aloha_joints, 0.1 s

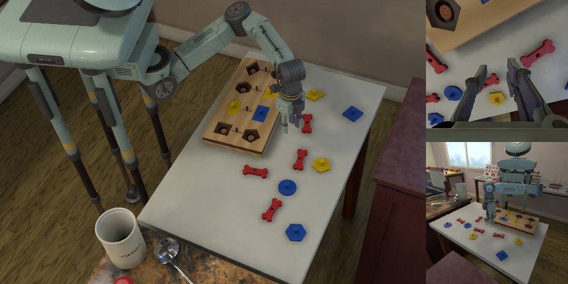R joints -45 107 79 102 -110 -97 -24, 699 -71 94, -1 0 -100, 58 82 -1, 36. Torso joints 618. Base. Camera 849 -1255 1501, -22 59 -78, 97 22 -10
[-0.791, 1.872, 1.387, 1.778, -1.917, -1.688, -0.420, 0.30, 0.618, 0.000, 0.000, 0.000]

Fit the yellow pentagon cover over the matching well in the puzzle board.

[-0.643, 1.854, 1.447, 1.604, -1.860, -1.678, -0.387, 0.30, 0.618, 0.000, 0.000, 0.000]
